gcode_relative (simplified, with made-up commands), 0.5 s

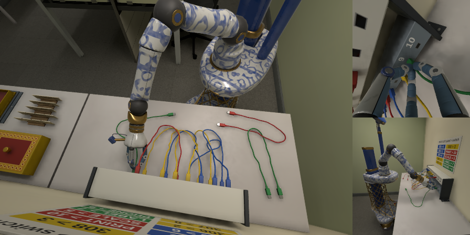R 740 -61 887, 75 35 -55, -50 -23 -83, 2, tips 0 -4 145, 9 7 147, -9 7 147. Base. Camera 706 168 1566, -32 -28 -90, -56 83 -5

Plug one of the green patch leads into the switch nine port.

G91 G1 X-6.9 Y-6.8 Z2.2 A0.0 B0.0 C0.0 S24.6
M100 (thumb) 0.0 -17.4 2.8
M100 (index) 18.7 9.7 3.8
M100 (middle) -18.5 10.6 3.8
M100 (base) 0.2 0.0 0.0
